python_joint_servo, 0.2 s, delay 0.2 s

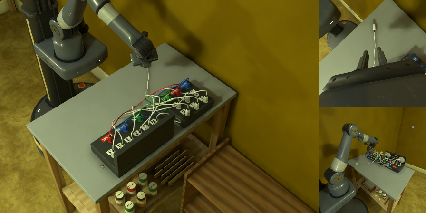R joints -5 40 69 24 92 29, 494 132 945, -37 37 -85, 49 86 16, 27. Torso joints 421. Base. Camera 1470 -730 2144, -47 46 -75, 68 73 2
arm.servo_j([-0.094, 0.696, 1.210, 0.416, 1.607, 0.509])
arm.gripper.move(0.027)
torso.move(0.421)
base.move(0.000, 0.000, 0.000)

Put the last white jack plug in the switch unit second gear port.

arm.servo_j([-0.154, 0.778, 1.287, 0.620, 1.645, 0.700])
